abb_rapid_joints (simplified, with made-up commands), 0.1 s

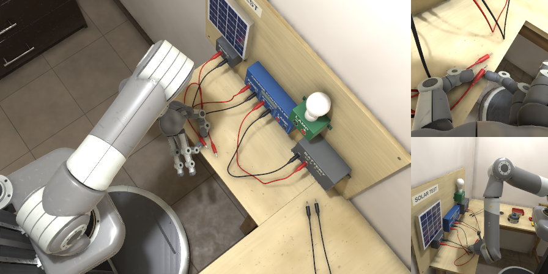R joints -17 68 26 115 113 -90 105, 483 93 12, 41 -67 -62, -78 -61 15, 22, tips 0 -24 158, 30 124 157, 0 21 160, -30 125 157. Torso joints 843. Base. Camera 272 -275 1388, 15 26 -95, 85 -52 0
MoveAbsJ [-16.5,67.7,25.8,115.2,113.1,-90.1,104.8], v10, fine, tool0;
g_MoveTo 21.7;
Set_thumb [0.0,-23.5,158.0];
Set_index [30.3,124.4,157.3];
Set_middle [0.0,21.5,160.2];
Set_ring [-30.3,124.5,157.2];
Set_torso [843.1];
Set_base [0.0,0.0,0.0];

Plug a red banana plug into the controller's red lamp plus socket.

MoveAbsJ [-16.3,68.1,25.9,114.1,114.6,-90.0,103.9], v50, fine, tool0;
g_MoveTo 17.8;
Set_thumb [0.0,-20.5,158.0];
Set_index [30.3,124.1,158.0];
Set_middle [0.0,18.5,160.2];
Set_ring [-30.3,124.4,157.5];
Set_base [0.1,0.0,0.0];
